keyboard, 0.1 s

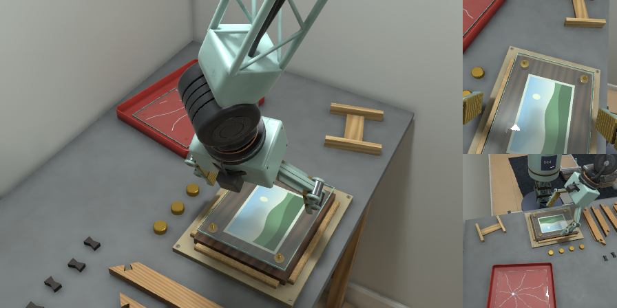R 71 725 693, 23 89 40, 92 -6 -40, 176. Camera 808, 2 68 74, 100 -2 0

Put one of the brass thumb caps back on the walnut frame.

> a16 r5 w2 k3 q2 x40
